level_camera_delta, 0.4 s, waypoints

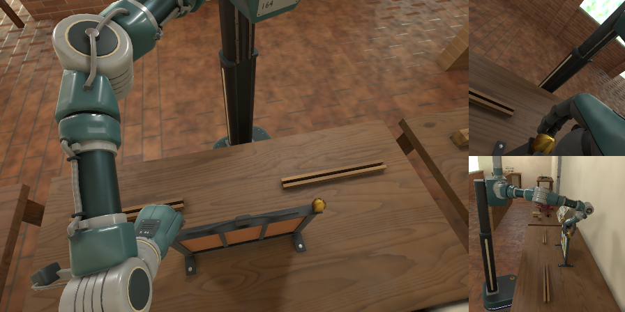R -165 499 101, -1 100 1, 2 0 100, 22, tips 15 27 124, 24 63 126, 7 65 125, -10 40 66, -21 39 59. Base. Camera 775, -3 87 50, 100 3 0

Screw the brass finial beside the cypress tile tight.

R500501501499584499483t502516496i499492498m500493498r500500495l501501495 B500500500
